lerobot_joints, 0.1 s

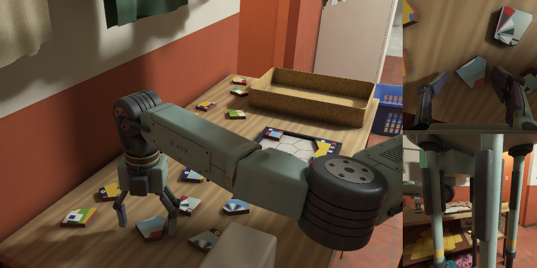R joints -44 96 88 91 84 92 52, 779 -16 25, 0 0 -100, -99 16 0, 90. Torso joints 554. Base. Camera 703 617 560, -4 -88 -47, -100 5 0
{"j1.pos": -44.0, "j2.pos": 96.2, "j3.pos": 87.5, "j4.pos": 90.6, "j5.pos": 83.6, "j6.pos": 92.3, "j7.pos": 52.1, "grip.pos": 75, "t1.pos": 553.5, "forward.pos": 0.0, "left.pos": 0.0, "turn_left.pos": 0.0}

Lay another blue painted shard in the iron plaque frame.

{"j1.pos": -43.8, "j2.pos": 96.2, "j3.pos": 87.5, "j4.pos": 90.6, "j5.pos": 83.6, "j6.pos": 92.3, "j7.pos": 52.4, "grip.pos": 46, "t1.pos": 553.5, "forward.pos": 0.0, "left.pos": 0.0, "turn_left.pos": 0.0}
